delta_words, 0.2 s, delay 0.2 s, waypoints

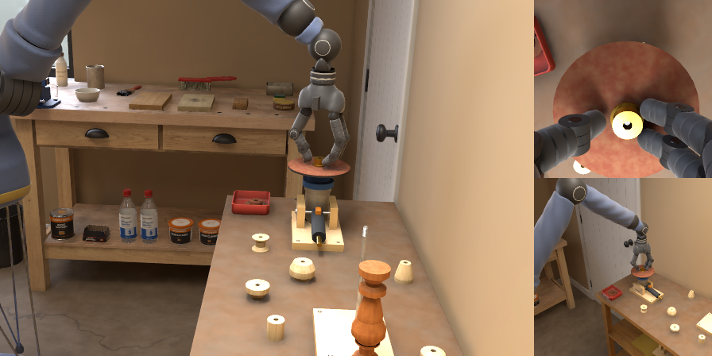R 141 451 1509, 1 100 0, 93 0 -38, 30, tips 0 -27 176, 15 25 178, -15 25 178. Base. Camera 1504, 1 32 95, 100 -4 0

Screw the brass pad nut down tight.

R right 1 away 1 tipaway 0 close 9t500504500i500495500m500495500 B500500500
